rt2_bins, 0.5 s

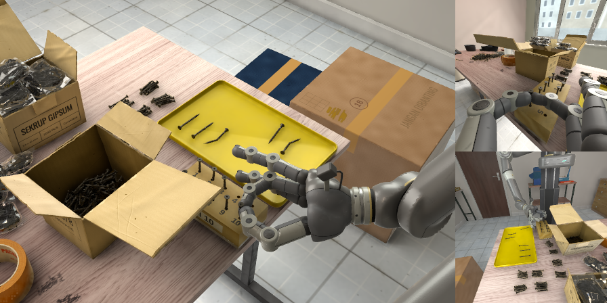R 490 -61 821, 66 74 -17, 75 -66 2, 0, tips 0 -11 158, 30 100 175, 0 9 160, -30 95 176. Camera 107 292 1487, 54 -44 -72, -61 -79 4

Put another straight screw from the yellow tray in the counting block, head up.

0 127 128 123 128 128 128 255 128 127 128 128 135 124 128 130 129 128 139 123
